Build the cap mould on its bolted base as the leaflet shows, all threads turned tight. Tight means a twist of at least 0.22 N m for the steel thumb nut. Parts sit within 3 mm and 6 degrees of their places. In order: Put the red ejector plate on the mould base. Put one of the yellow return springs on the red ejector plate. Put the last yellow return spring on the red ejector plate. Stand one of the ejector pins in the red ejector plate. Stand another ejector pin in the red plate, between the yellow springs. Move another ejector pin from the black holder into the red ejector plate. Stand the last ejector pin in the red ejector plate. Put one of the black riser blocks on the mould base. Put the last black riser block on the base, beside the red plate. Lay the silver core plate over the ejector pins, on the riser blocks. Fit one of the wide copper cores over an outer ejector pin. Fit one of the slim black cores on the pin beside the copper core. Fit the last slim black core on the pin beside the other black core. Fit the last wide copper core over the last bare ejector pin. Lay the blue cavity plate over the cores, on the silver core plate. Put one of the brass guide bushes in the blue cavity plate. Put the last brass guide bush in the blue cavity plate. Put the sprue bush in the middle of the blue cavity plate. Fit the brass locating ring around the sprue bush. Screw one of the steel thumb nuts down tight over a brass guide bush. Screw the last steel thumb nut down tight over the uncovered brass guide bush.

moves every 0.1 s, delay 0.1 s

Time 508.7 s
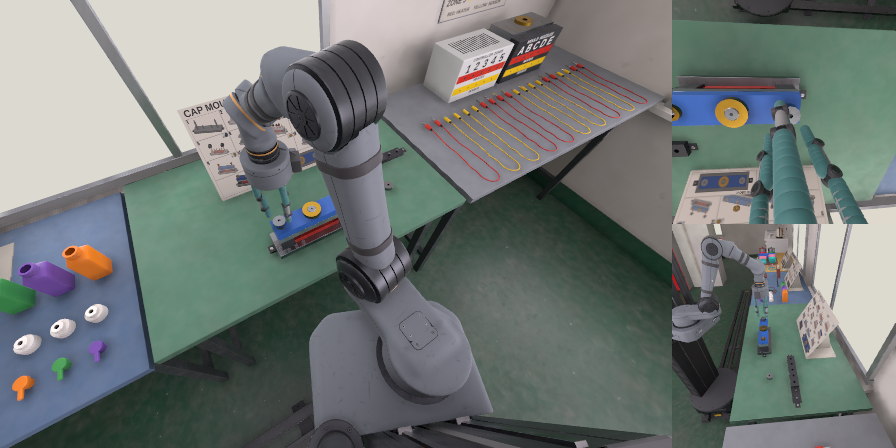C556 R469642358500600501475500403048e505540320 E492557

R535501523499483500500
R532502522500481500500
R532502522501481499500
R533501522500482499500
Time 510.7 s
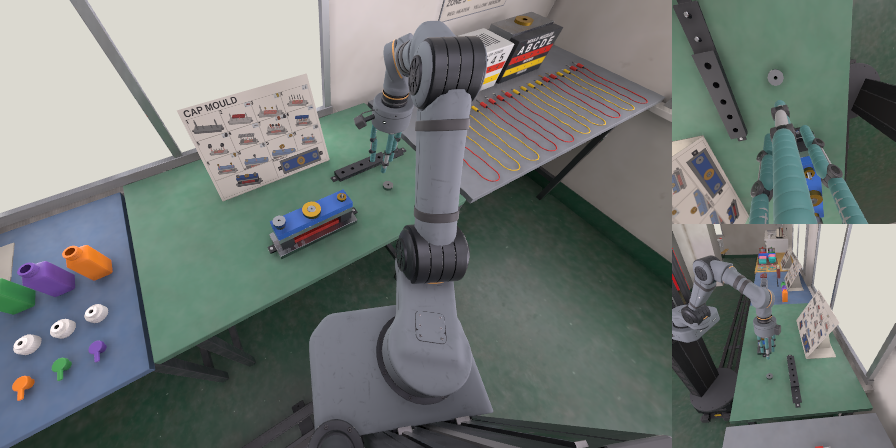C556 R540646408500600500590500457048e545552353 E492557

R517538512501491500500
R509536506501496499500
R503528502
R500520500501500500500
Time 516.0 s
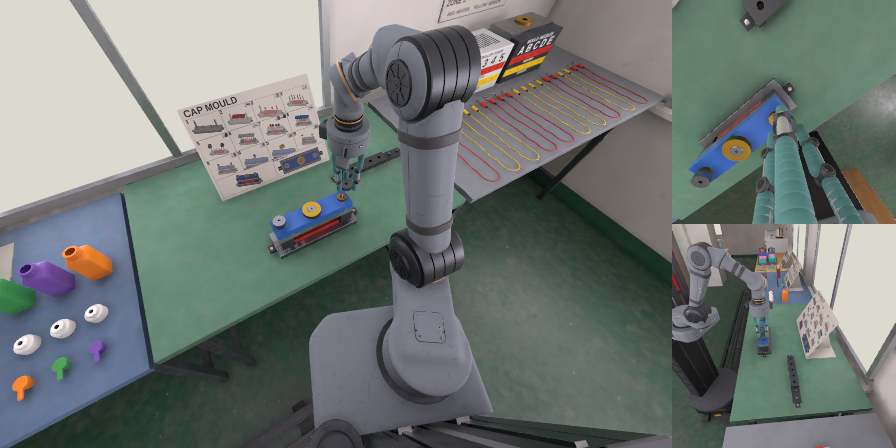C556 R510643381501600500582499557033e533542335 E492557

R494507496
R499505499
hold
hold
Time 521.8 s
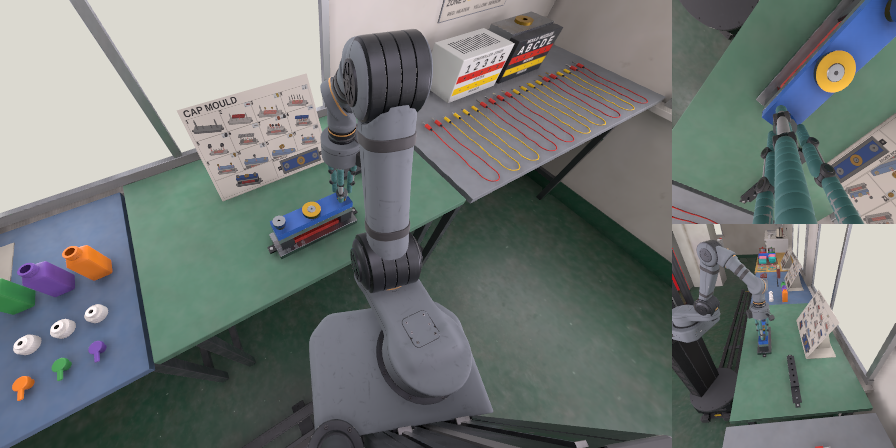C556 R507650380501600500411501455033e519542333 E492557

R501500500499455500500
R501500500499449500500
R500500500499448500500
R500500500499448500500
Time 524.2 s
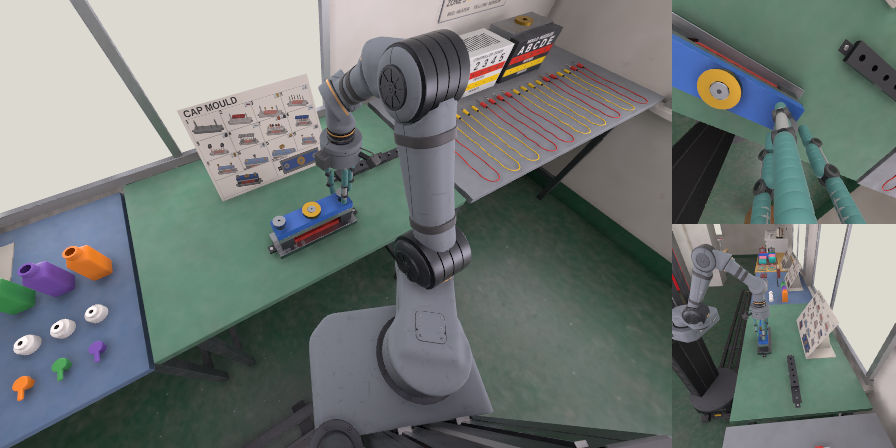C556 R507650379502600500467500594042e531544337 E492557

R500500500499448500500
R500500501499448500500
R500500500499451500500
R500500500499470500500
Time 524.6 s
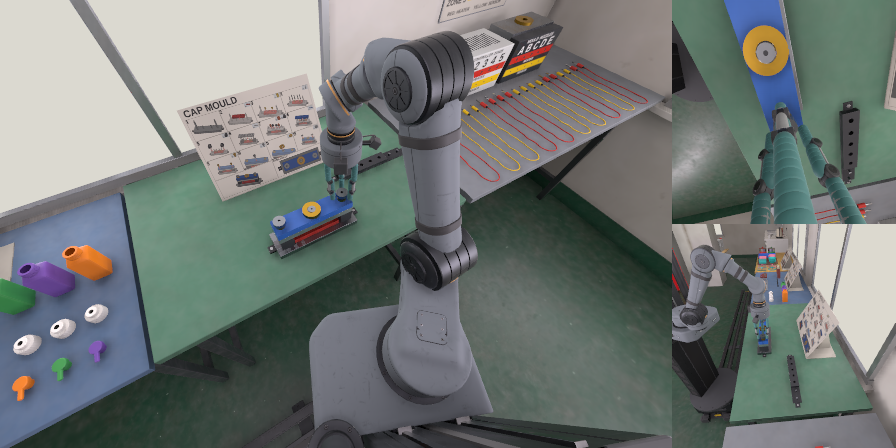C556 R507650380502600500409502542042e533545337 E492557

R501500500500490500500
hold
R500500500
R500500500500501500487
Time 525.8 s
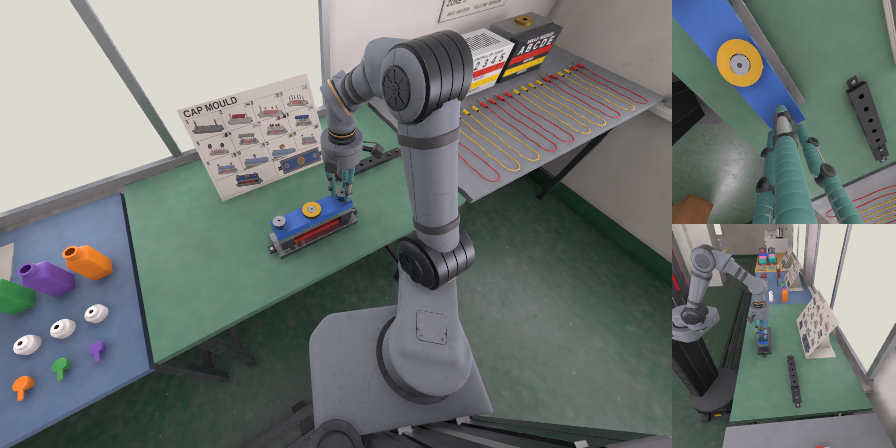C556 R507650380501600500444501583033e532544337 E492557

R500500500501552499500
R500500500501551499500
R500500499501551499500
R500500499502552499500
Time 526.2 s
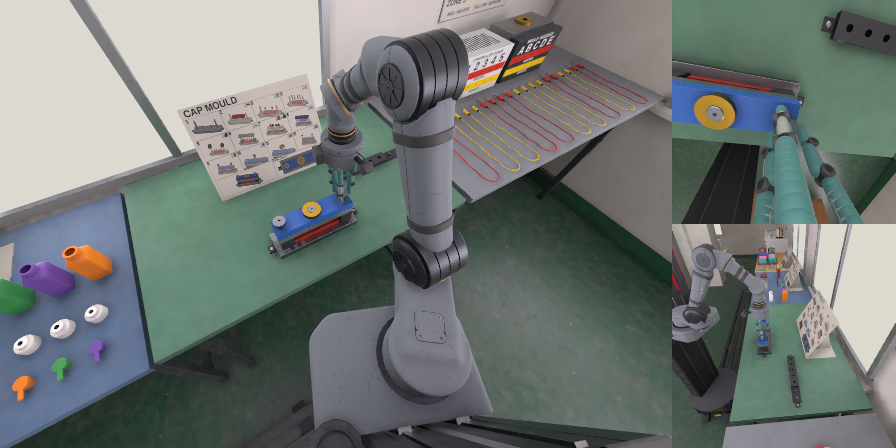C556 R507650380501600500520500598033e531544337 E492557

R500500499501552499500
R500500499501551499500
R500500499501551499500
R499500499501552499500
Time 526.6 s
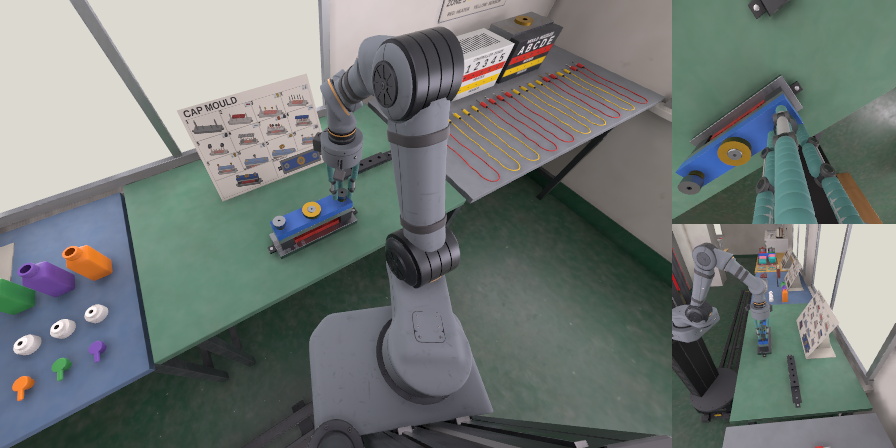C556 R508650380502600500584499555033e529543336 E492557

R499500499502552500500
R499500499502551499500
R499500499501551499500e498500498
R499500499501552500500
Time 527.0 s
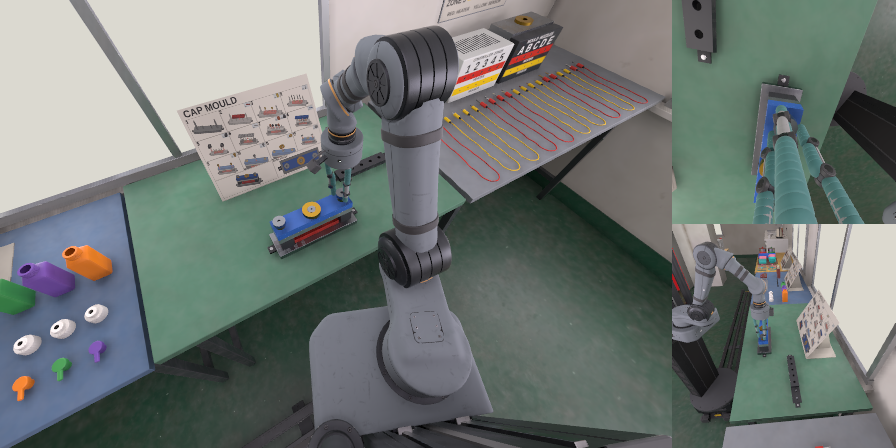C556 R508650380502600500598498480033e527543336 E492557

R499500499502552500500
R499500499502552499500
R498500499501552499500
R498500499501551499500
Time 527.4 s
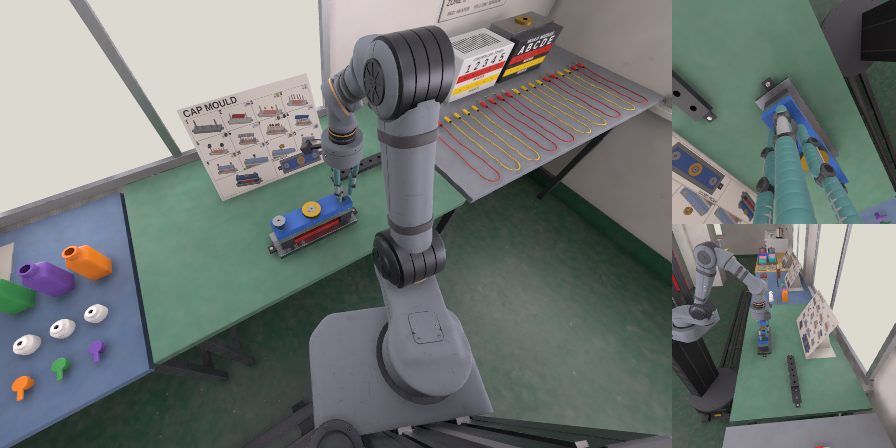C556 R508650380502600500554499416033e526542335 E492557

R498500499502551499500
R498500500502551499500
R498500500501551499500
R498500500501552500500
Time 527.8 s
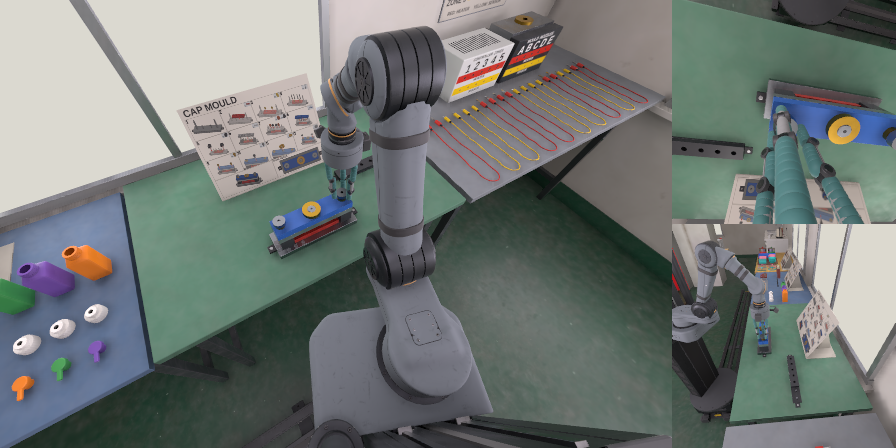C556 R508650380502600500479500402033e523542334 E492557

R498500500502552499500
R499500500502548499500
R499500500501529499500
R499500500500510500500
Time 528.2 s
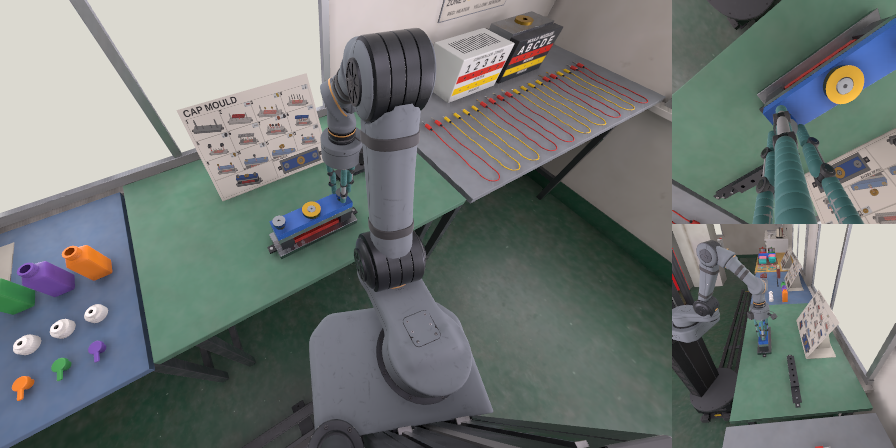C556 R508650380502600500417502445033e520542333 E492557

hold
hold
R499500500500494500510
R499500500500486500509
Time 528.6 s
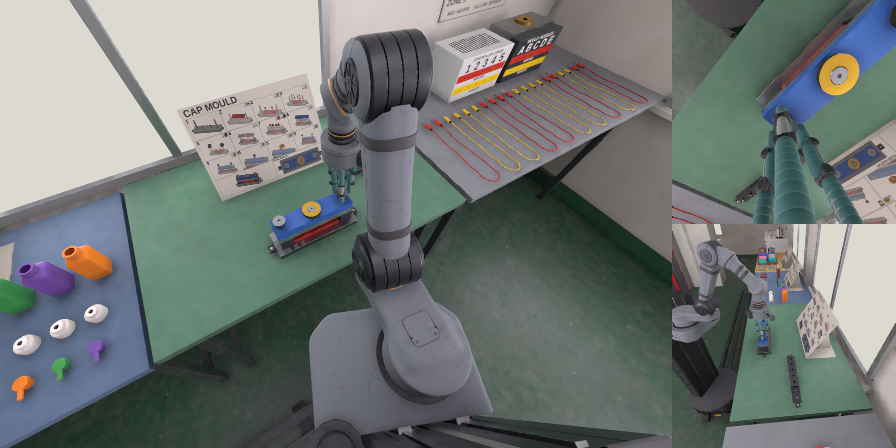C556 R508650380502600500412502453033e520542333 E492557

R499500500500470500500
R500500500499455500500
R501499500499449500500
R500500501499449501500
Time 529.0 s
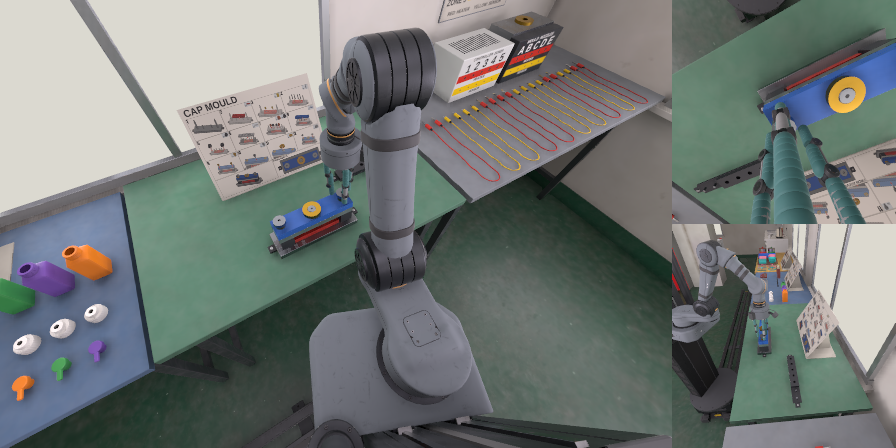C556 R508650379502600500440502420042e521542334 E492557

R500500500499448501500
R500500500499448500500
R500500500499448500500
R500500501498449500500
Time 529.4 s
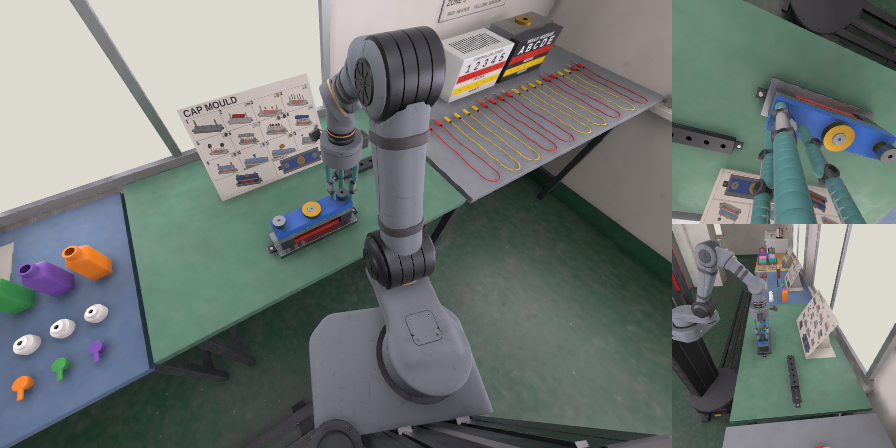C556 R507650379502600501515500401042e523542334 E492557

R500500500498449500500
R500500500499448501500
R501500500499448501500
R501500500498449500500
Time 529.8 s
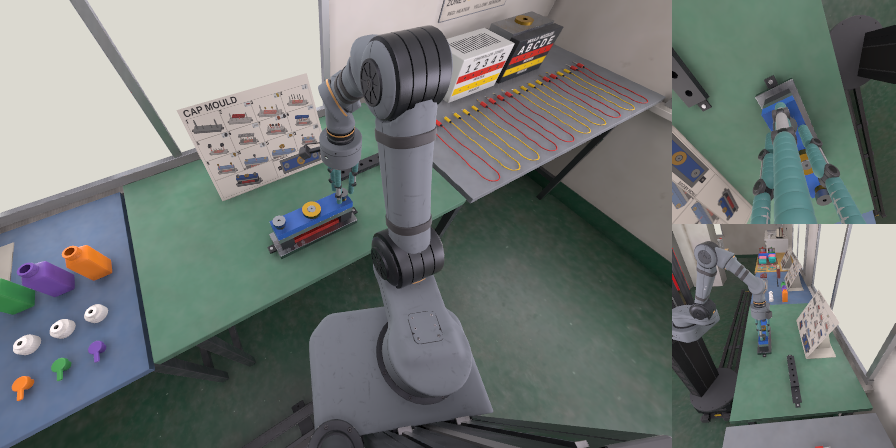C556 R507650379502600501581499441042e526542335 E492557

R500500500498449500500
R499500500499448501500
R500500500499448501500
R501500500499448500500
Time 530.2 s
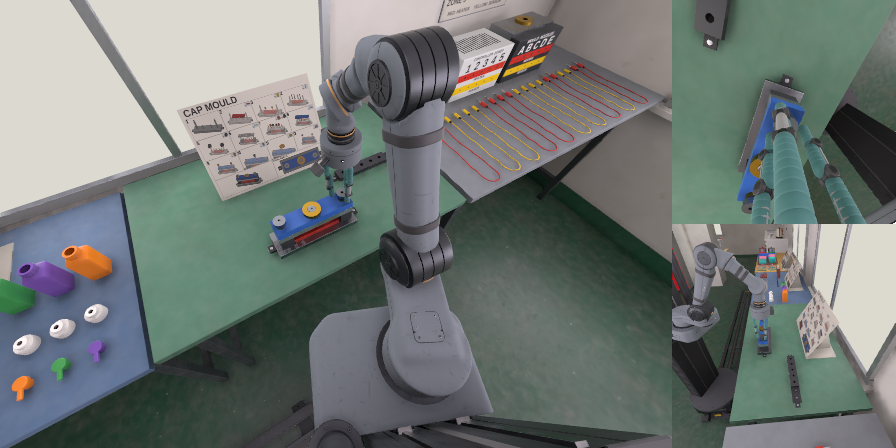C556 R507650379502600501599498516042e528543336 E492557

R500500500498448500500
R500500500498449500500
R500500500499449500500
R500500500499448500500
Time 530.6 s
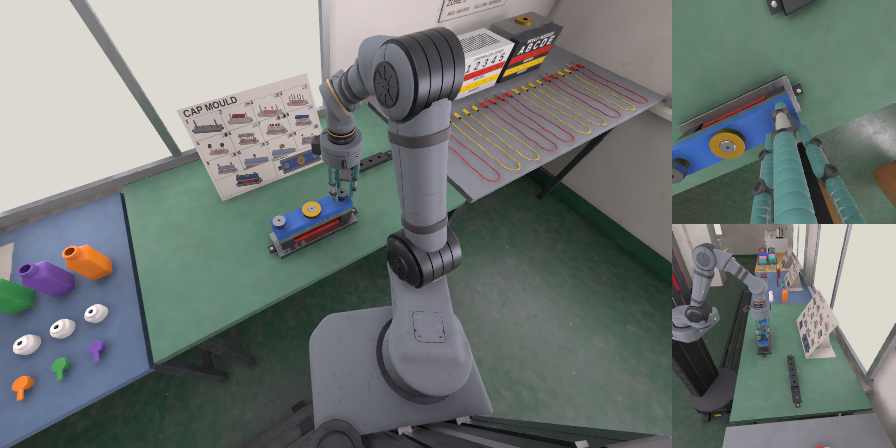C556 R507650379502600500558499582042e529543336 E492557

R500500500499448500500
R500500501498448501500
R500500501498448501500
R500500500499448500500
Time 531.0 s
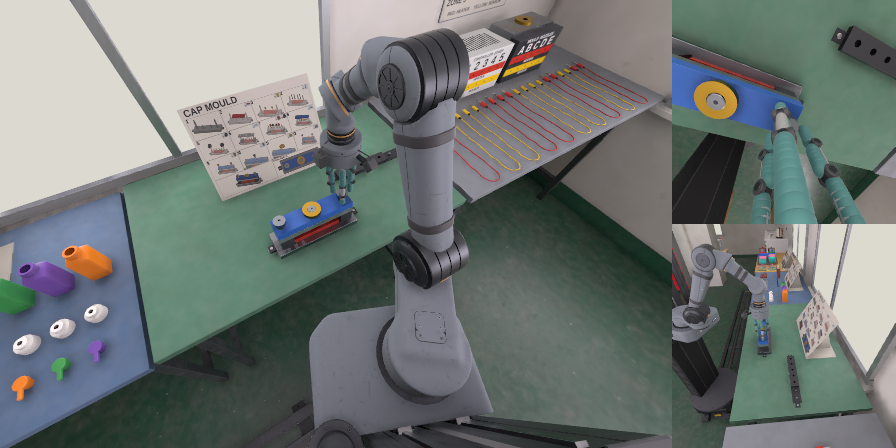C556 R507650380502600500482500598042e531544337 E492557

R500500500499449500500
R500500500499449500500
R501501500499448500500
R500500500499451500500
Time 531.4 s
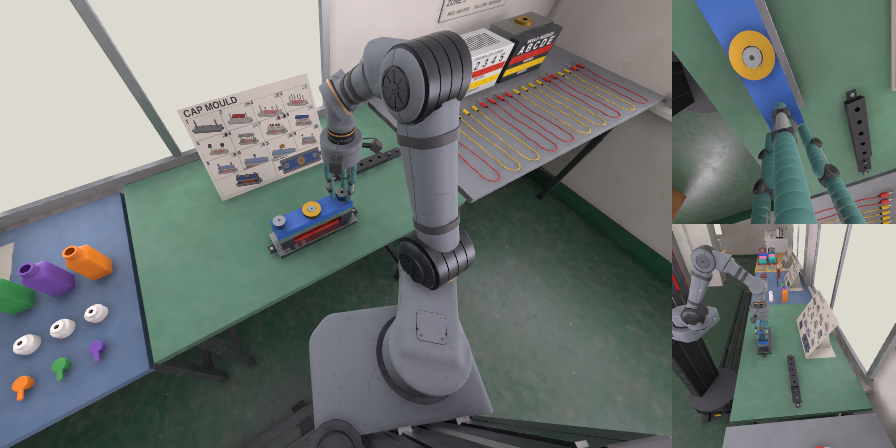C556 R508650380502600500418502557042e532545337 E492557

R500500500499470500500
hold
R500500500
hold
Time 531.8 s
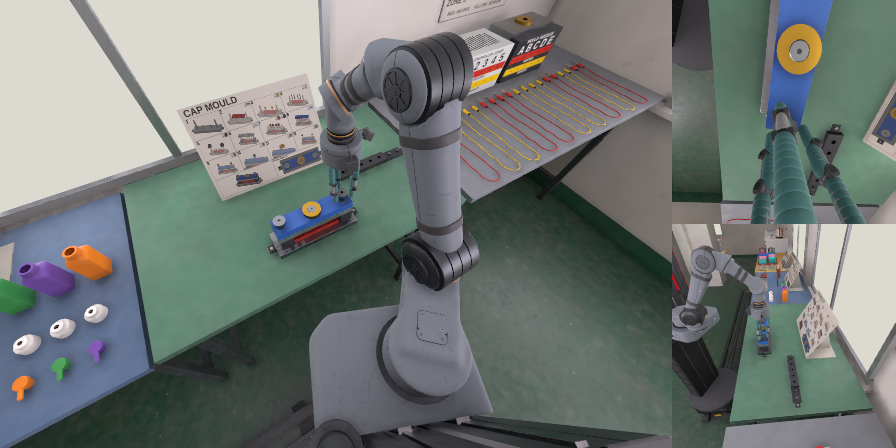C556 R507650380502600500401502513042e533545337 E492557

R500500500500501500487
R500500500500505500500
R500500500501513500500
R500500500501530500500
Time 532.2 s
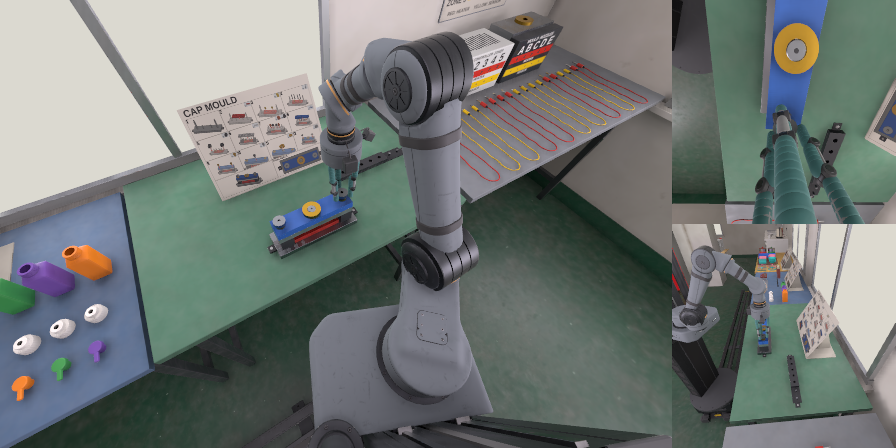C556 R508650379502600500402502520034e533545337 E492557

R500500500501544500500
R500500500501550500500
R500500500501552500494
R500500500502552500500
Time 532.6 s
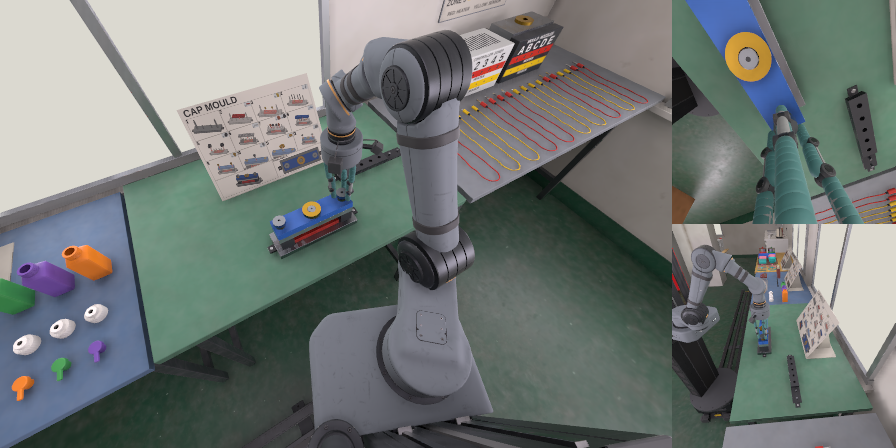C556 R508650379502600500435501576033e532545337 E492557

R500500500502552500500
R500500500501552499500
R500500500501552499500
R500500500502552499500
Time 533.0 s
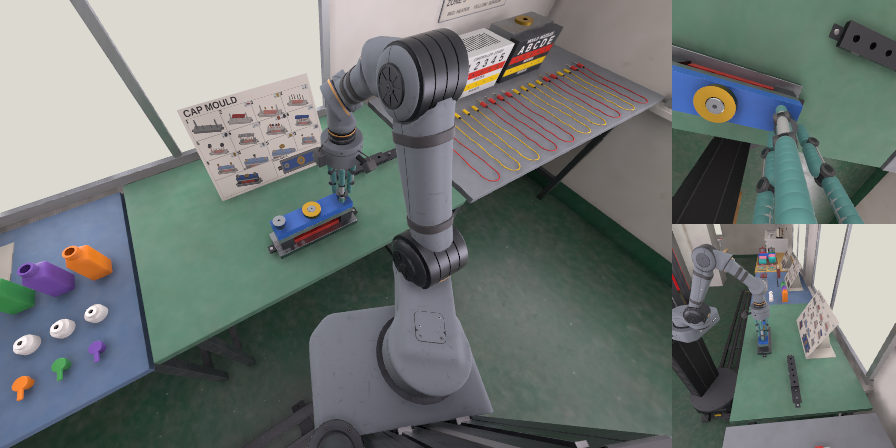C556 R507650380502600500508500600033e531544337 E492557

R500499500502552499500e499499499
R500499500501552499500
R500499499501552500500
R500499499502552499500
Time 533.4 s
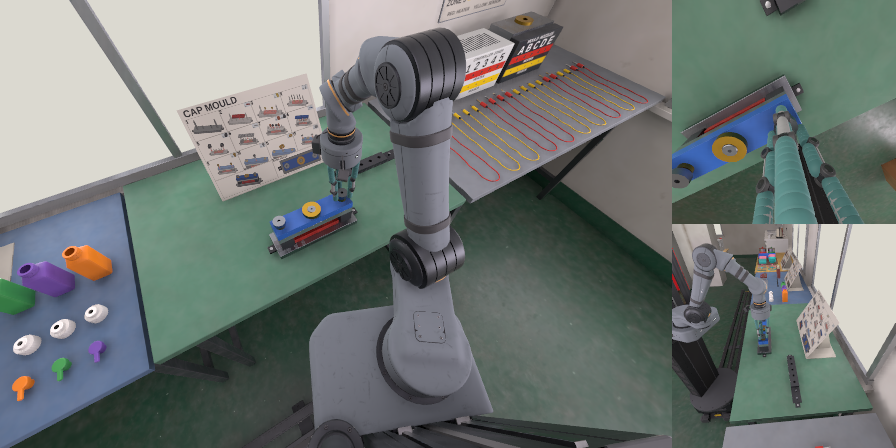C556 R507651380502600500577499564033e530544337 E492557

R500499499502552499500
R500499499501552499500
R500499499501552499500
R499499499502551499500
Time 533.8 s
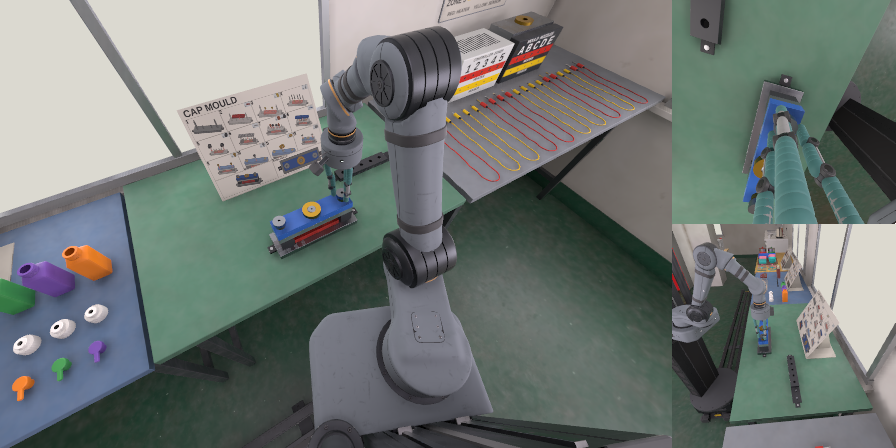C556 R508651380502600500599498490033e528543336 E492557

R499499499502551499500
R499499499501552499500
R499500499501552500500
R499500499502552499500
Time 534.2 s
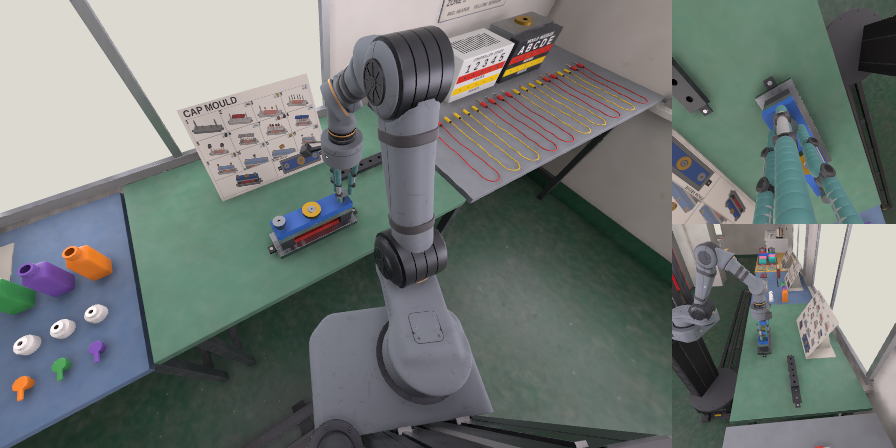C556 R508651380502600500563499422033e526543336 E492557

R499500499502552499500
R499500499502552499500
R499500499501552499500
R498500499501551499500
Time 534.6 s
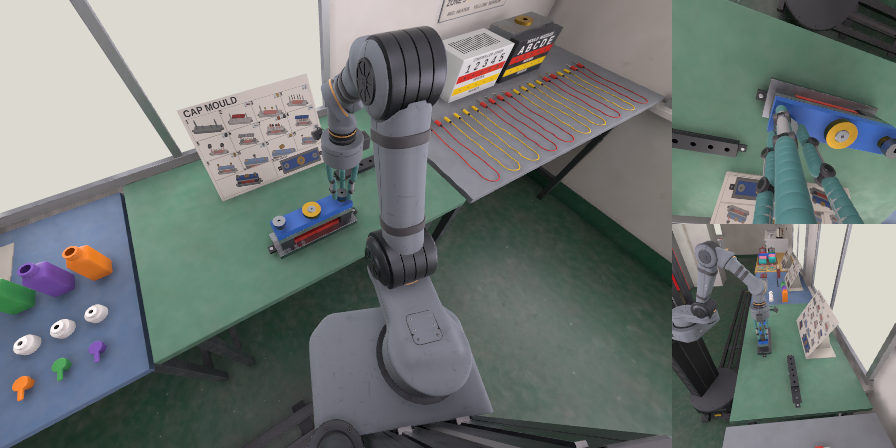C556 R508651380501600500489500401033e524542335 E492557

R498500499501551499500
R498500499502552499500
R498500500502549499500
R499500500501530499500
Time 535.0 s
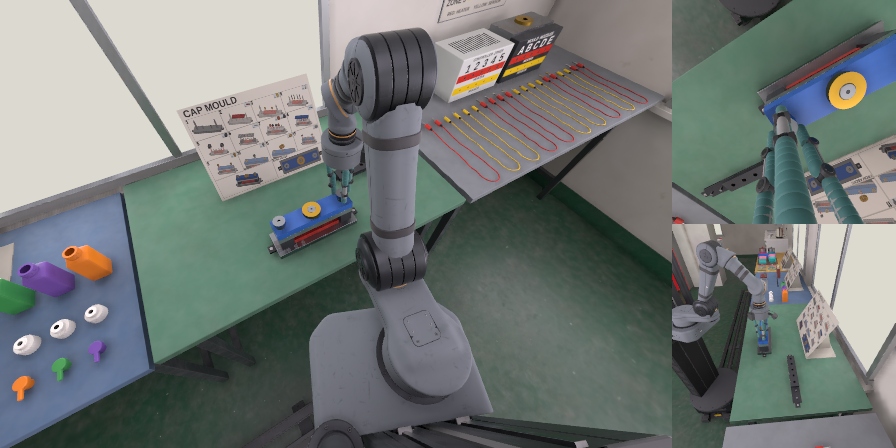C556 R508651380501600500422501438033e521542334 E492557

hold
hold
hold
R499500500500494500510
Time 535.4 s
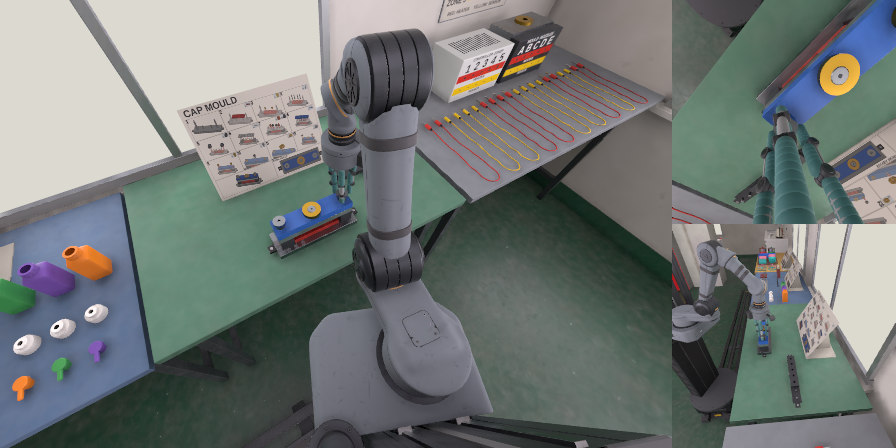C556 R508651380502600500412502452033e520542334 E492557

R499500500500486500509
R499500500500470500500
R500500500499456500500
R501500500499450500500
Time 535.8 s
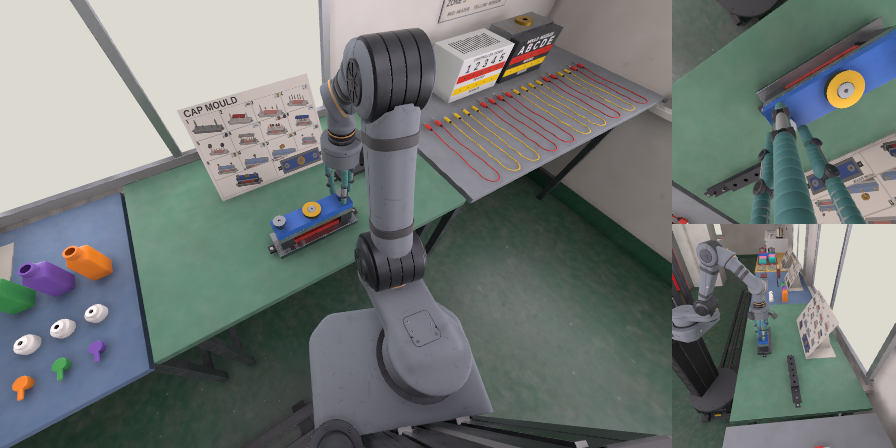C556 R508651380502600500433501426042e521542334 E492557

R500500500499448500500
R500500500499448500500
R500500500499448500500
R500500500499449501500
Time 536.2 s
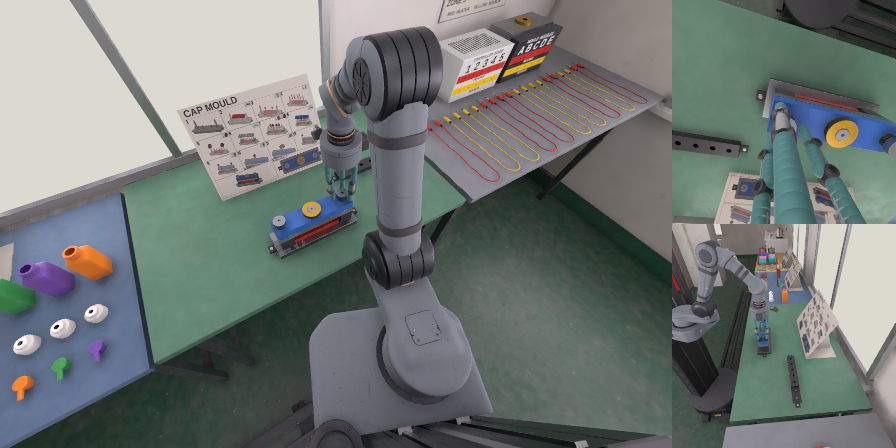C556 R508651380503600501505500400042e523542335 E492557

R500500500498449501500e510501504
R500500500498448500500
R501500500499448500500
R500500500499449501500
